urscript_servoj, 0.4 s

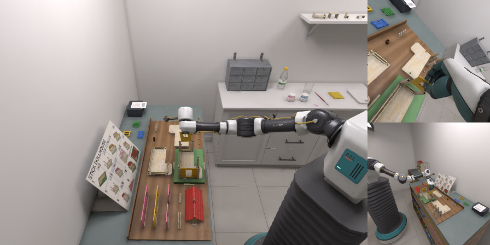R joints 29 52 55 9 -98 83, 330 -727 200, -6 9 -99, -43 -90 -5, 0, tips 17 42 122, 21 58 122, 5 57 121, -12 67 122, -28 69 109. Torso joints 457. Base. Camera 846 169 1119, -38 -67 -63, -87 49 0
servoj([0.5050, 0.9000, 0.9675, 0.1556, -1.7068, 1.4491])
rq_move(254)
set_thumb([0.017, 0.042, 0.122])
set_index([0.021, 0.058, 0.122])
set_middle([0.005, 0.057, 0.121])
set_ring([-0.012, 0.067, 0.122])
set_little([-0.028, 0.069, 0.109])
set_torso([0.457])
set_base([0.000, 0.000, 0.0000])

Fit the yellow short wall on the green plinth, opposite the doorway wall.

servoj([0.2991, 0.9797, 1.1593, 0.3124, -1.6782, 1.6258])
rq_move(255)
set_thumb([0.017, 0.047, 0.120])
set_index([0.022, 0.056, 0.121])
set_middle([0.005, 0.054, 0.120])
set_ring([-0.013, 0.067, 0.122])
set_base([0.000, 0.000, 0.0001])
